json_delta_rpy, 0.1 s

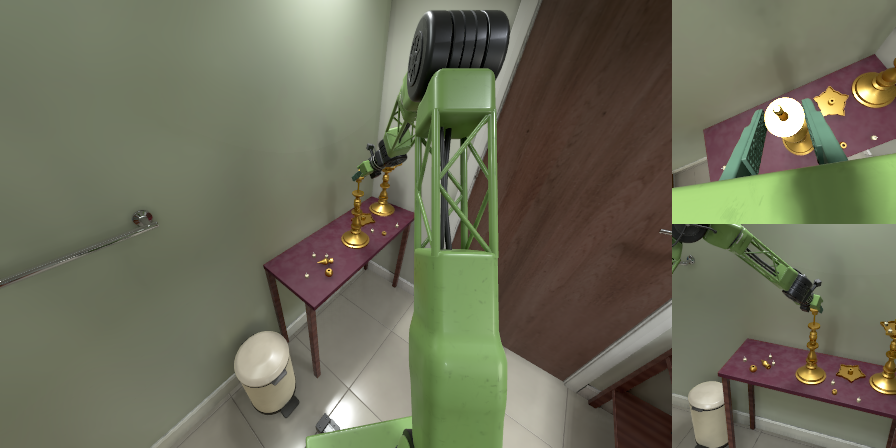R 990 -64 1058, 64 35 -68, 48 -88 0, 45. Base. Head -9 35. Camera 27 181 1504, 81 -12 -58, -15 -99 0

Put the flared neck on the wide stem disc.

{"arm": {"position": {"x": 0.1, "y": -0.1, "z": -12.6}, "grip": 0.34}}
